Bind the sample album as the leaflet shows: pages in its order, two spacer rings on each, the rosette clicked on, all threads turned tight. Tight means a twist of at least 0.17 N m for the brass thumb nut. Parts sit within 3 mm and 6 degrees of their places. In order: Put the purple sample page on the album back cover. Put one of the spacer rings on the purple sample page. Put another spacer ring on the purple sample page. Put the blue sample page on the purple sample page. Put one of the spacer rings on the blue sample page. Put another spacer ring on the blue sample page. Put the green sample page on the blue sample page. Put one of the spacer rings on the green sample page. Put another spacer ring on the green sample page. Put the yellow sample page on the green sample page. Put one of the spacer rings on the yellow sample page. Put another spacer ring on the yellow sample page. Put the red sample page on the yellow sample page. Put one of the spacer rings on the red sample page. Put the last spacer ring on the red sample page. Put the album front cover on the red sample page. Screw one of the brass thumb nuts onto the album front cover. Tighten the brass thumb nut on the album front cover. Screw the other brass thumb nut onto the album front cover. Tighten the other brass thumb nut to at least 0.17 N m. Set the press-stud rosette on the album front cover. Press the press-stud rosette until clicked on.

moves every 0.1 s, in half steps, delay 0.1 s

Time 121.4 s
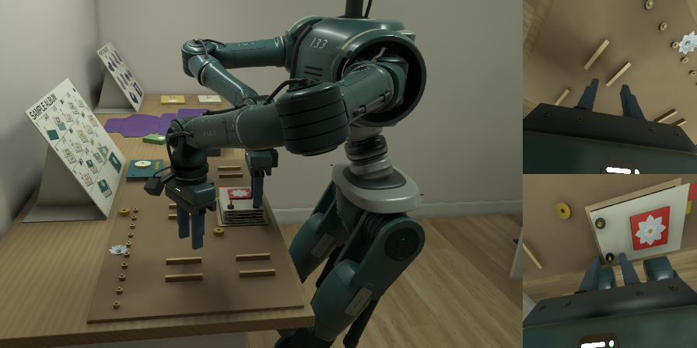C521 R503616505500600500484500599038e461543566 L471618452500600500437500577040e520540400

R446464549
R428482564
R419498573
R419506573
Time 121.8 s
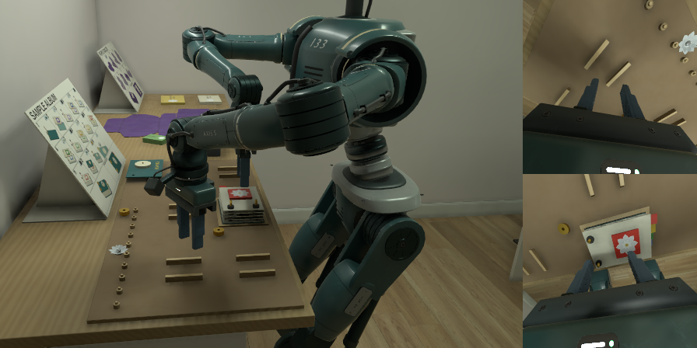C521 R492608515500600500484500599062e459537581 L471618452500600500437500577040e520540400

R419510573
R419510573
R421510574
R419510573e527494573
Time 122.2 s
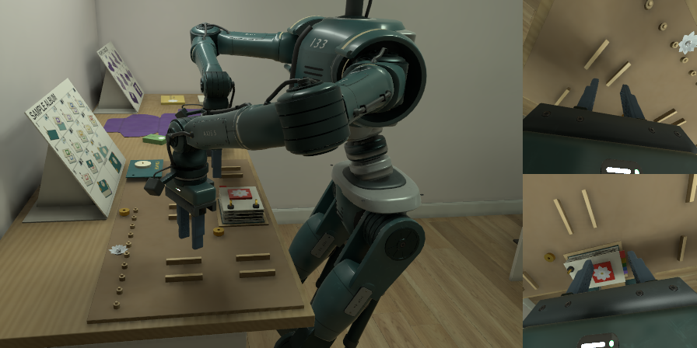C521 R475610530501600500484500599062e462537602 L471618452500600500437500577040e520540400

R419510571e528494565
R419508571e528498559
R421508574e527500550
R421510574
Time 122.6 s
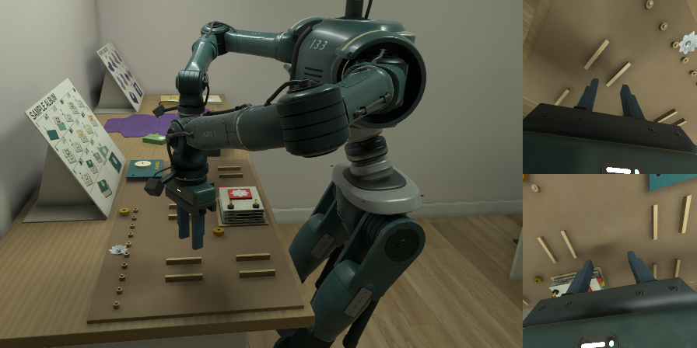C521 R456612547501600500484500599062e470536620 L471617452500600500437499577040e520540400

R421512574
R421510572
R421508572
R421508572501500503500
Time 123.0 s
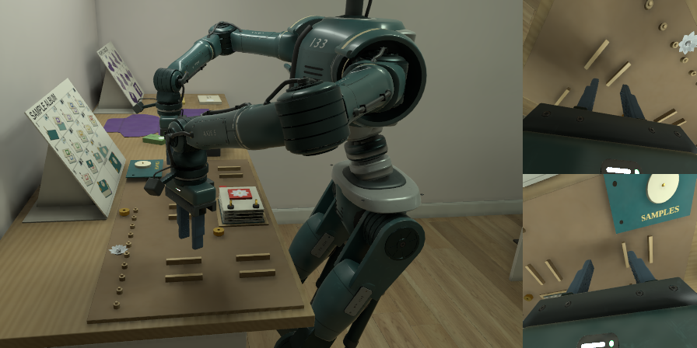C521 R441614560501600500484500599062e473537625 L471618452500600500437500577040e520540400

R421508572
R422510570
R437516556
R454524541
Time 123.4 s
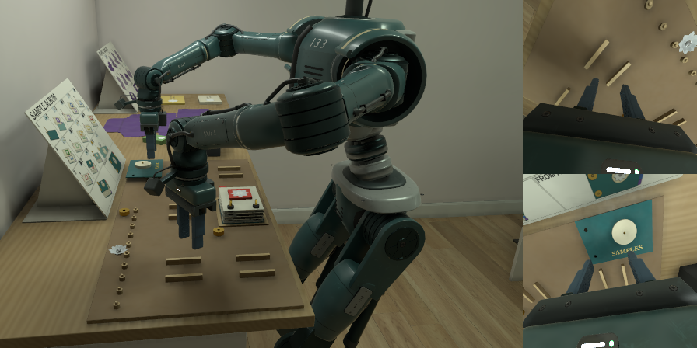C521 R424616575500600500484500599062e475539627 L471618452500600500437500577040e520540400

R472532524
R488534510
R497524503
hold
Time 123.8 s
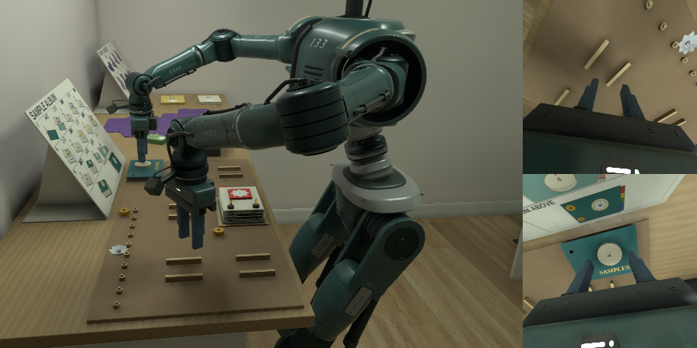C521 R417622581500600500484500599062e473542625 L471618452500600500437500577040e520540400

hold
hold
hold
R501510498
R499520497
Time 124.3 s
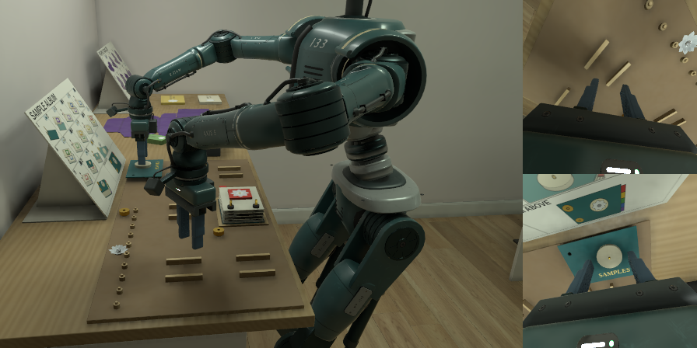C521 R417623581500600500484500599062e473543625 L471618452500600500437500577040e520540400

R498522499
R498514499500500500481
R500506500e497498497
Re500496500
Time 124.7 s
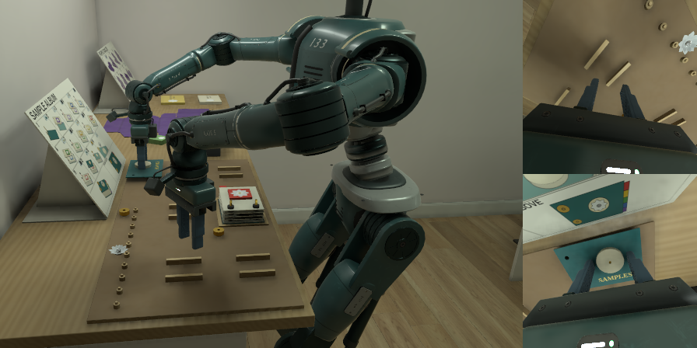C521 R417627581500600500484500599049e473544624 L471618452500600500437500577040e520540400

hold
hold
hold
hold
R506480496
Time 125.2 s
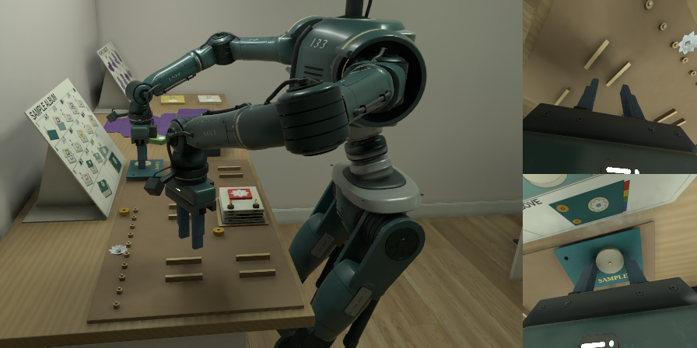C521 R417627581500600500484500599046e473544624 L471618452500600500437500577040e520540400

R515460486
R539456467
R565464449
R582476436
